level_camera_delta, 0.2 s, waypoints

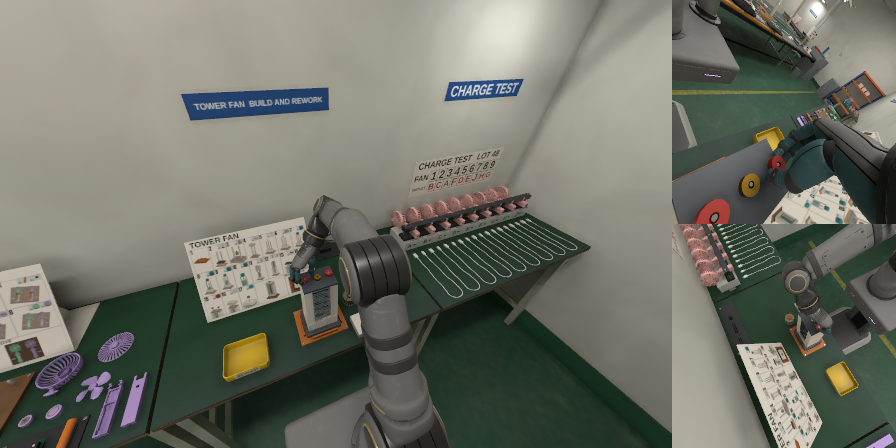R -91 522 427, 1 100 0, -73 0 -68, 14, tips 13 25 104, 20 51 105, 6 52 105. Base. Camera 776, 0 60 80, 100 0 0

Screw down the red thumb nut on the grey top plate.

R500499501500567500486t501510498i499496499m499494498 B500500500
